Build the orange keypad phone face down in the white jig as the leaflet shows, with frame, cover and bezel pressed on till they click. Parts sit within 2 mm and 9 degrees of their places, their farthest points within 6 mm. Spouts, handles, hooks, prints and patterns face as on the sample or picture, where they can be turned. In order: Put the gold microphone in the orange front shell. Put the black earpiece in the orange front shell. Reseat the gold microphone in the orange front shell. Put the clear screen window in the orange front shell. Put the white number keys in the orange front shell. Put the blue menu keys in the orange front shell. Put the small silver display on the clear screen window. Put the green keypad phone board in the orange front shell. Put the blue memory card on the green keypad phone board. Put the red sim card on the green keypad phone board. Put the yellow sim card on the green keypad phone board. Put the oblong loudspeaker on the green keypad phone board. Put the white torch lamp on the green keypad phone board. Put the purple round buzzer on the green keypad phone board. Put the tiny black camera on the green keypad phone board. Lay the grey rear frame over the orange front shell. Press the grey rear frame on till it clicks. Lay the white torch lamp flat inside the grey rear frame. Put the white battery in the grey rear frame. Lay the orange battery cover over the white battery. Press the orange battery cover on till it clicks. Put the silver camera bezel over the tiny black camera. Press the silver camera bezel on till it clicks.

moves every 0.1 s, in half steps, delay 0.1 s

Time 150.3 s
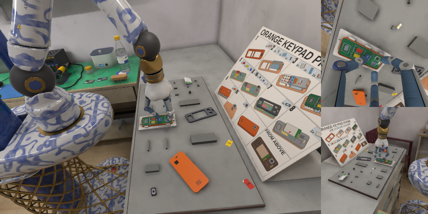C539 R492603361508600498600492505040t500472647i524514647m476514646e435479379

hold
R500502500
R500504500
R500506500
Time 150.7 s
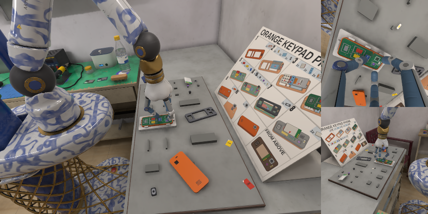C539 R492604361508600499600492505040t500472647i524514647m476514646e436480379

R500510500
R500510498
hold
R500502500
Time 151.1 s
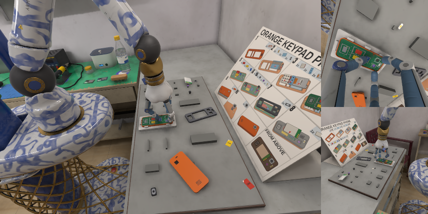C539 R492606361508600498600492505040t500472647i524514647m476514646e437480379

hold
hold
hold
R502500500
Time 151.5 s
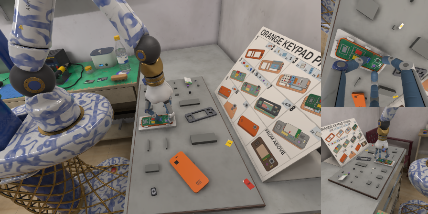C539 R492606361508600499600492505040t500472647i524514647m476514646e437480379

hold
R504500501
hold
R500498500
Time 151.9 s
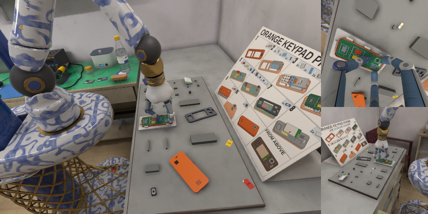C539 R492606361508600499600492505040t500472647i524514647m476514646e437481380

Rt500501500
R498496500
R496492499
R496490499
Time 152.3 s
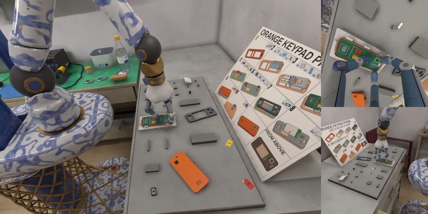C539 R492605361508600499600492505040t500472647i524514647m476514646e436480379

R498490499
hold
R500498500
hold
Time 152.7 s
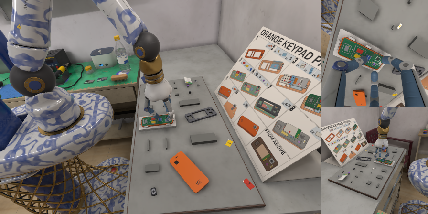C539 R492604361508600499600492505040t500472647i524514647m476514646e435479379

hold
R500496500
R500494500
R500490500
R500486500
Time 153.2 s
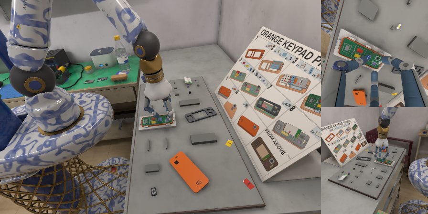C539 R492602361509600499600491505040t500472647i524514647m476514646e434479379

R498488500
R500492500
R500496500
hold
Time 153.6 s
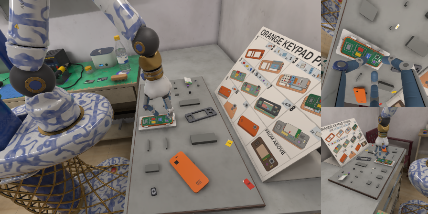C539 R491600361509600499600492505040t500472647i524514647m476514646e433478379

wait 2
Rt500497501i503501500m497502501
Rt500484504i514507503m486508504
Rt500469504i530517504m470518504
Rt500456500i540523500m460523500
Rt500461496i534520496m466520496
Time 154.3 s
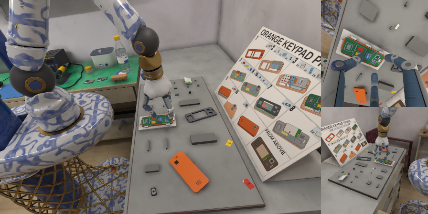C539 R491600361509600499600492505085t500450651i544525651m456525651e433478379

Rt500477496
Rt500490497
hold
hold
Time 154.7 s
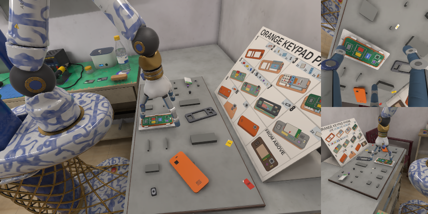C539 R491600361509600499600492505142t500419647i570541647m430541647e433478379

hold
Rt500509501i493496501m506496501
Rt500526507i478487506m521488506
Rt500539507i474485506m526485506
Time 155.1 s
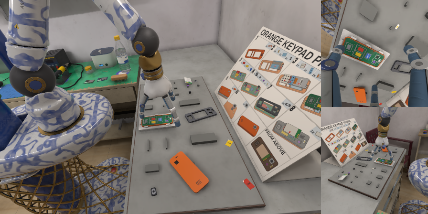C539 R491600361509600499600492505142t500420647i569540647m431540647e433478379

Rt500535504i474485503m526485504
Rt500522500i474485500m525485500
Rt500512498i480488498m519489498
Rt500509496i485491496m515491496
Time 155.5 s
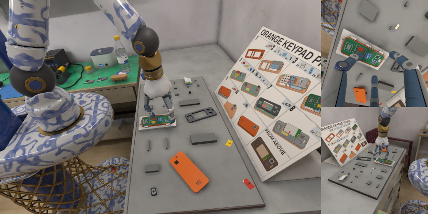C539 R491600361509600499600492505064t500462653i535520652m464521652e433478379

Rt500512494i490494495m511494495
hold
hold
R505498495t500487494i511506493m490506493
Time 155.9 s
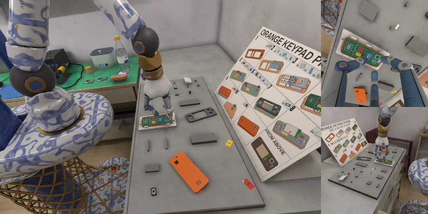C539 R491600361509600499600492505036t500475647i522513647m477513647e433478379

R511496487500498500500t500490490i506504487m494503487
R519492475500494500500t500496487i504503487m496502487
R529490465499494502500t500505491i497498492m503498492
R542492451499492502500t500507495i493496497m507496497
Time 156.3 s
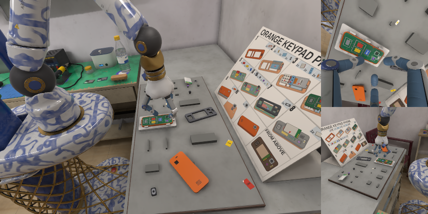C539 R495599357508600499599492508047t500467635i527516634m473515634e436479377

R554496440499488502500i495497499m506497499
R561502428499486502500t500503499i495497500m505497499
R568508421499484502500t500505500i496498500m505497500
R571518418500484502500t500507500i496498500
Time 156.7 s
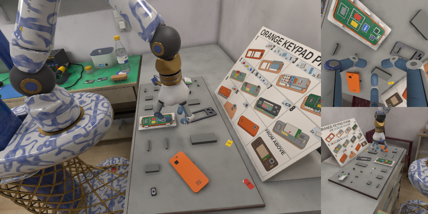C539 R507599343505600498598495517034t500473633i521512633m479512633e449486371

R573524417500484502500t500505500e573558460
R571528418498484500500t500503500i498499500
R571532418498484500500t500502498i494496497m507496496
R571530416499484502500t500501500i499500500m500500499
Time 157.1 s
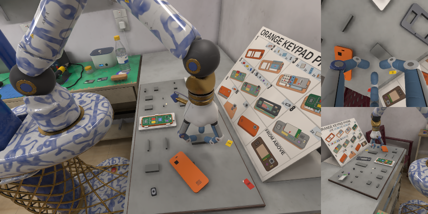C539 R522605325502600499596498529024t500479633i517510633m483510633e464500361

R571526418498484500500
R565524425500486500500m497502502
R558520431500488500500
R547516446498490500500i501500500
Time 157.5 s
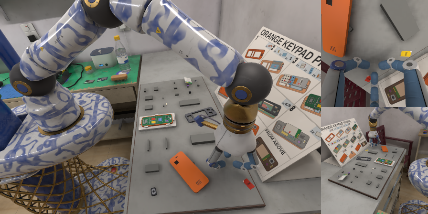C539 R537611307499600499592501540023t500480633i516510632m483510632e474518346

R536512459498492499500
R523510474500496498500
R513508485500498498500
R506504492
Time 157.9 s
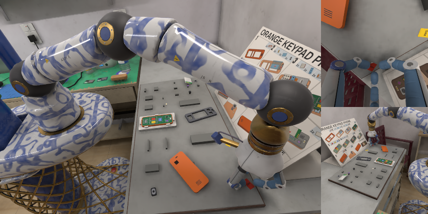C539 R543614300499600499589502545024t500480633i517510632m483510633e476529340

hold
hold
hold
hold
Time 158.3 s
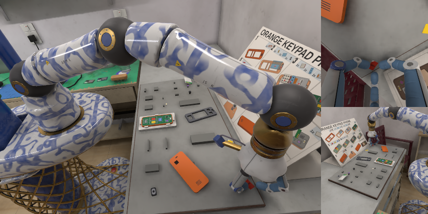C539 R544614299499600498589501545024t500480633i517510632m483510633e476529339

R502502500
R502504500
R500504500
R500504500
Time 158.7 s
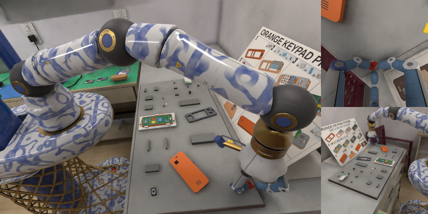C539 R544615299499600498589501545023t500480633i517510632m483510633e477529339

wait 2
Rt500503500i498499500m503498499
Rt500501500m502499499
hold
Rt500501500m502499499
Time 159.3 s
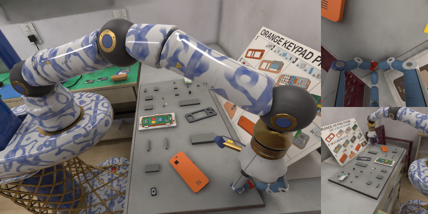C539 R544615299499600498589501545021t500482632i516509632m484510633e477530339

hold
hold
Rt500501499i499499499m503498498
Ri498499499
